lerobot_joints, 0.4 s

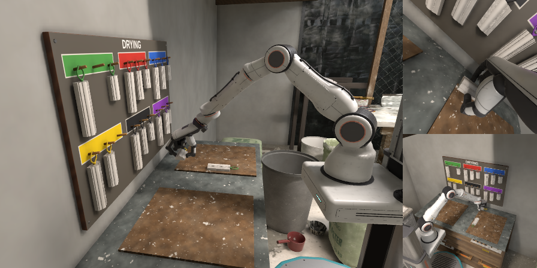R joints 32 45 87 -114 -23 100, 726 -324 849, 6 -7 -100, 100 -1 7, 24, tips 24 35 155, 24 98 157, 9 63 89, -15 60 80, -31 59 73. Torso joints 537. Base. Camera 506 857 1382, 9 -94 -32, -100 -9 -1
{"j1.pos": 32.3, "j2.pos": 45.1, "j3.pos": 87.0, "j4.pos": -113.6, "j5.pos": -22.9, "j6.pos": 99.6, "grip.pos": 18, "thumb_x.pos": 24.2, "thumb_y.pos": 34.9, "thumb_z.pos": 155.1, "index_x.pos": 23.7, "index_y.pos": 98.5, "index_z.pos": 156.9, "middle_x.pos": 9.2, "middle_y.pos": 62.7, "middle_z.pos": 89.4, "ring_x.pos": -14.5, "ring_y.pos": 59.8, "ring_z.pos": 80.1, "little_x.pos": -31.1, "little_y.pos": 59.2, "little_z.pos": 72.7, "t1.pos": 537.0, "forward.pos": 0.0, "left.pos": 0.0, "turn_left.pos": 0.0}

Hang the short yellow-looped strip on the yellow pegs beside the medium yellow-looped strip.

{"j1.pos": 30.5, "j2.pos": 37.2, "j3.pos": 98.1, "j4.pos": -83.7, "j5.pos": -21.2, "j6.pos": 61.4, "grip.pos": 7, "thumb_x.pos": 24.1, "thumb_y.pos": 44.9, "thumb_z.pos": 152.3, "index_x.pos": 25.4, "index_y.pos": 88.0, "index_z.pos": 153.2, "middle_x.pos": 9.2, "middle_y.pos": 64.5, "middle_z.pos": 89.2, "ring_x.pos": -14.8, "ring_y.pos": 60.4, "ring_z.pos": 79.9, "little_x.pos": -30.4, "little_y.pos": 58.9, "little_z.pos": 72.4, "t1.pos": 537.0, "forward.pos": 0.0, "left.pos": 0.1, "turn_left.pos": 0.0}
